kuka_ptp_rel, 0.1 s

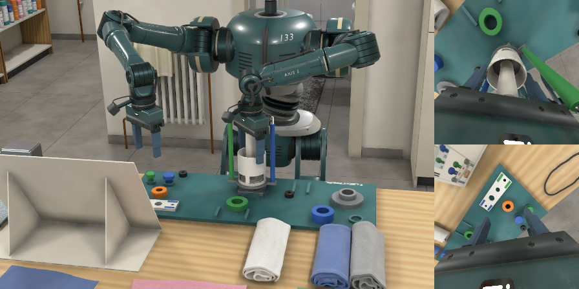R joints 119 43 -126 88 -68 76 -108, 512 -266 165, 0 1 -100, -59 -81 -1, 73. L joints 106 14 -108 96 104 -75 29, 428 3 127, 1 0 -100, -75 -66 0, 77. Torso joints 413. Base. Camera 2061 303 886, -89 -22 -40, -22 98 -4

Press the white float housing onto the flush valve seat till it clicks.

R: PTP_REL {A1 -0.05, A2 -0.04, A3 0.00, A4 -0.07, A5 0.01, A6 -0.01, A7 -0.03}
L: PTP_REL {A1 0.00, A2 0.01, A3 0.04, A4 -0.06, A5 0.03, A6 -0.05, A7 -0.06}
L: GRIP(67.0)
